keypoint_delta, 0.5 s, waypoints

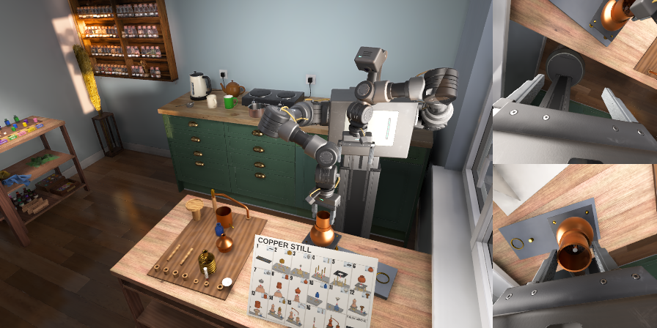R 247 862 1003, 0 100 -1, -79 0 62, 63. L 398 693 1158, 0 100 0, -97 0 25, 110. Base. Camera 1079, -4 51 86, 100 7 0

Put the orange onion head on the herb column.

R496467500 L500500500 B500500500
